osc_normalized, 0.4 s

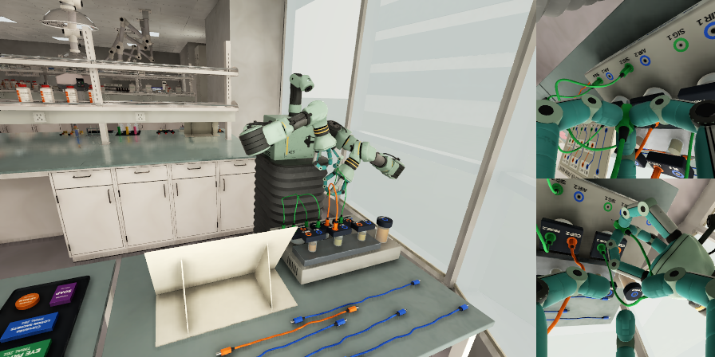R 369 7 351, 6 35 -94, 15 92 35, 32, tips 0 -24 133, 21 12 132, -21 12 133. L 346 33 217, -7 -56 -82, 6 82 -57, 8, tips 0 12 132, 11 -6 131, -10 -6 131. Base. Camera 1248 -634 658, -87 36 -33, 37 93 4

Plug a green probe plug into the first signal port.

[-0.022, -0.140, -0.019, -0.325, 0.049, 0.044, 0.54, 0.000, 0.000, 0.000, 0.000, 0.000, 0.000, 0.000, 0.000, 0.000, 0.000, 0.003, 0.000, 0.000, 0.000, 0.000, 1.00, 0.000, 0.000, 0.000, 0.000, 0.000, 0.000, 0.000, 0.000, 0.000, 0.000, 0.000, 0.000]
